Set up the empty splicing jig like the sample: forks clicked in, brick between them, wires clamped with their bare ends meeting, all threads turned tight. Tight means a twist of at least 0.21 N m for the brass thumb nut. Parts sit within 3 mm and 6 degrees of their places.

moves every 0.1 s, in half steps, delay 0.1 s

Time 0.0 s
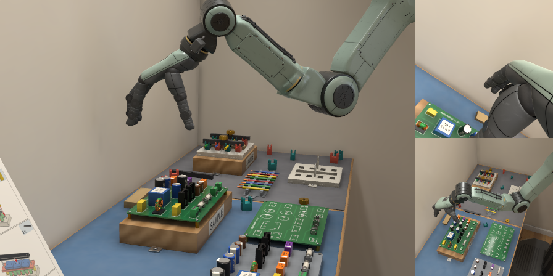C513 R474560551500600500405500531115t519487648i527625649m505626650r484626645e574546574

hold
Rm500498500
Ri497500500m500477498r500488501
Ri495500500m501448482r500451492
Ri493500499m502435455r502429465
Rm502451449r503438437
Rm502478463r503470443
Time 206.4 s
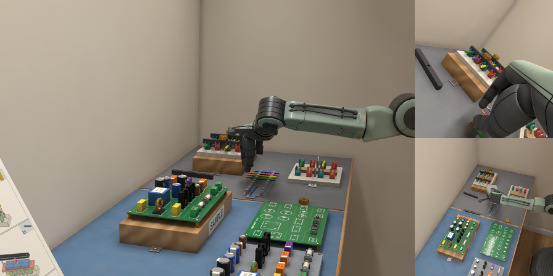C513 R531607641496595530487469594005t520539648i521573650m508552590r487548579e626560585

R504500489492508499500
R510500478480514499500
R510502472473516500500
R512504471470518499500
R513504470469520498500
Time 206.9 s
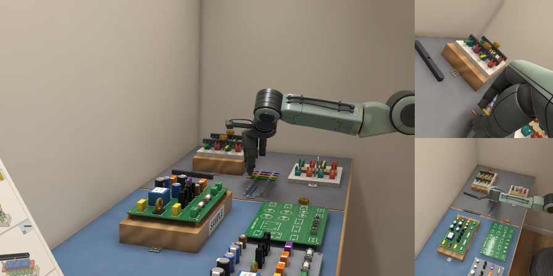C513 R533608636499599516497484599005t520539648i521573650m508552590r487548579e624558585

R513504470470520499500
R513504470469518501500
R515506471470518502500
R513514478477514501500
R508520485484510500500
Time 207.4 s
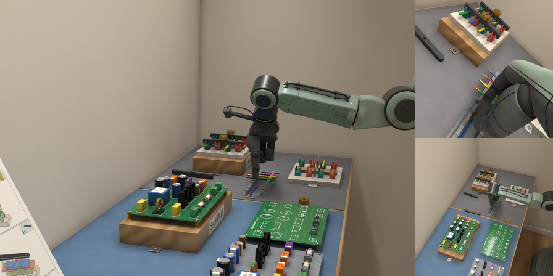C513 R536610626498599488514512598005t520539648i521573650m508552590r487548579e622556588

R505514493
R502504499497502500500
R500500500498500501500
hold
R501500502
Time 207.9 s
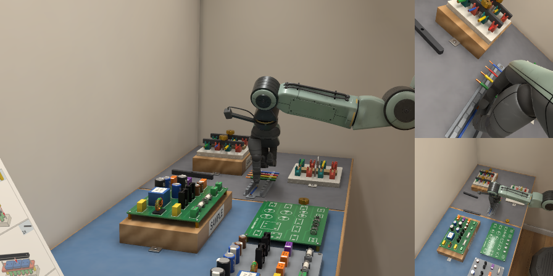C513 R537612624497598483518517597005t520539648i521573650m508552590r487548579e622556589

hold
R500506500
R500512500
R500512500
R500510500
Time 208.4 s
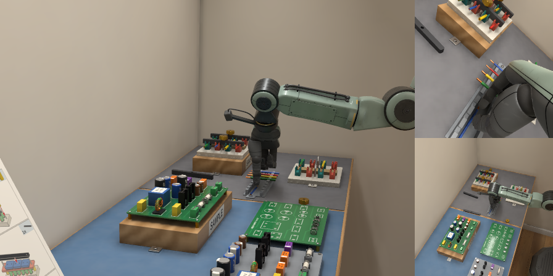C513 R537614624497598483517517597005t520539648i521573650m508552590r487548579e623556589

R500508500
R500506500
hold
hold
hold
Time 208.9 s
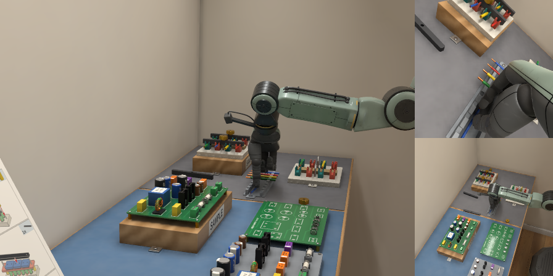C513 R537615625497598483517517597005t520539648i521573650m508552590r487548579e623556589

R500502500i500501501
R500502497
R498502491
R497504484i499501500
R494504478
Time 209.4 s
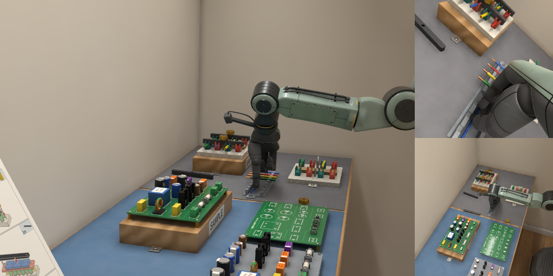C513 R537615624497599483518517597005t520539648i521574651m508552590r487548579e622556588

R493504477
R494504478
R493506477
R493506474i501494499
R493508474i501490498
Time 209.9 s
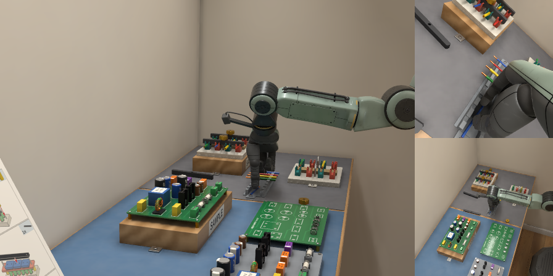C513 R535615619497599484518516597011t520539648i519585652m508553590r487548579e621555586

R494510478i502485497
R497510481i503481496
R497508484i503477495
R497504484i504474494
R497494484i504471493
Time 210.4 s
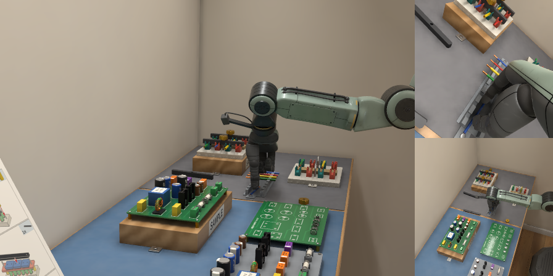C513 R535614618497599485518515597013t520539648i519588652m508553590r487548579e621555585

R495482485i505469492
R493474485i506466491
R494474484i506465490
R495486485i506464489
Ri505464488
